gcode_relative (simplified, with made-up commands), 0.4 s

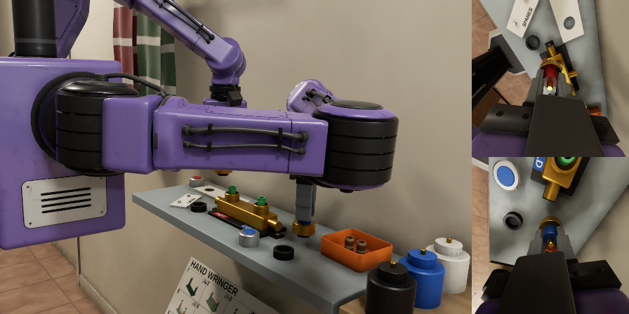R 492 -158 65, 0 0 -100, 82 58 0, 25. L 447 72 143, 0 0 -100, 87 -49 -1, 24. Base. Camera -95 -771 347, 55 81 -21, 83 -56 3

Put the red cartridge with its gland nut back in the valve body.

T1 G91 G1 X0.3 Y-0.1 Z0.3 A0.0 B0.0 C0.0 S14.7
T2 G91 G1 X6.9 Y-17.4 Z4.3 A0.3 B0.3 C5.6 S0.0
